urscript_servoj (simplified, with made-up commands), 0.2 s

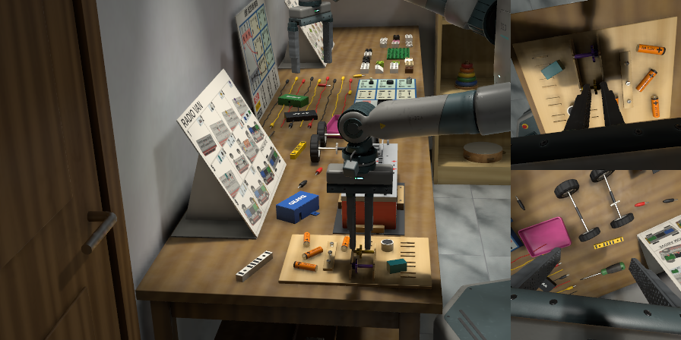R joints 116 52 -102 104 107 -95 105, 573 -321 258, 0 0 -100, 82 58 0, 128. L joints 92 51 -101 87 91 -80 -75, 657 390 46, 0 0 -100, 94 -35 0, 19. Torso joints 607. Base. Camera 1076 1739 760, -14 -92 -36, -98 18 -6
right: servoj([2.0173, 0.9140, -1.7736, 1.8089, 1.8690, -1.6553, 1.8367])
right: rq_move(0)
left: servoj([1.5991, 0.8975, -1.7684, 1.5185, 1.5907, -1.3936, -1.3102])
left: rq_move(218)
set_torso([0.607])
set_base([0.000, 0.000, 0.0000])

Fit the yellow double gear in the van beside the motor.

left: servoj([1.5988, 0.8953, -1.7681, 1.5155, 1.5920, -1.3949, -1.3111])
left: rq_move(255)
set_base([0.000, 0.000, 0.0001])
